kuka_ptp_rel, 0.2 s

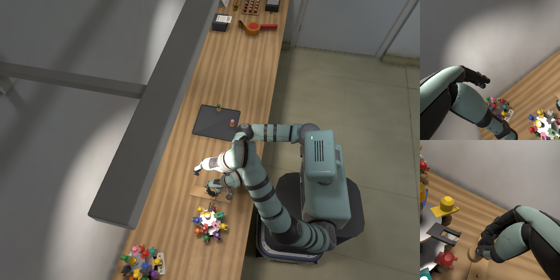R joints 86 26 -56 103 88 -128 151, 513 48 219, 9 27 -96, 94 -33 0, 14, tips 13 25 105, 18 51 106, 3 54 105. L joints 151 45 -83 49 149 -131 85, 487 113 640, 0 0 -100, -100 0 0, 81, tips 13 10 103, 18 -89 104, 3 -90 105. Torso joints 223. Base. Camera 405 470 1498, 11 -49 -87, -99 -11 -6

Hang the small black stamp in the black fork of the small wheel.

R: PTP_REL {A1 2.44, A2 -3.62, A3 -0.75, A4 -3.77, A5 0.21, A6 -0.15, A7 0.88}
R: GRIP(0.3)
